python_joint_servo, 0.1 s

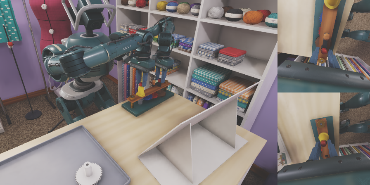R joints 109 16 -85 95 109 -99 -6, 402 -8 136, 0 0 -100, -100 6 0, 26. L joints 123 36 -108 105 117 -85 -38, 421 133 110, 0 -2 -100, -98 20 0, 30. Torso joints 278. Base. Camera 843 -605 520, -52 69 -51, 78 62 4
right.servo_j([1.904, 0.282, -1.484, 1.655, 1.903, -1.720, -0.096])
right.gripper.move(0.026)
left.servo_j([2.148, 0.633, -1.888, 1.833, 2.035, -1.486, -0.664])
left.gripper.move(0.030)
torso.move(0.278)
base.move(0.000, 0.000, 0.000)

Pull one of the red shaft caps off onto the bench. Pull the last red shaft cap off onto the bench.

right.gripper.move(0.000)
left.gripper.move(0.000)
